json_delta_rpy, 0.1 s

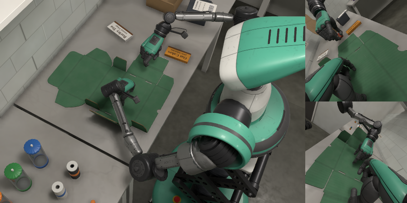R 450 -179 70, 3 19 -98, 14 97 19, 25, tips 16 19 106, 16 74 108, 6 44 74, -10 40 66, -22 39 60. L 469 3 17, 2 0 -100, -1 100 0, 47, tips 15 -4 125, 15 -90 125, 6 -43 73, -10 -41 64, -22 -40 59. Base. Camera 70 706 1321, 19 -48 -85, -89 -46 6

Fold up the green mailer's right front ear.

{"right": {"position": {"x": -19.6, "y": -2.2, "z": -7.5}, "rotation": {"roll": -0.8, "pitch": 0.1, "yaw": 0.8}, "grip": 0.25}, "left": {"grip": 0.52}}
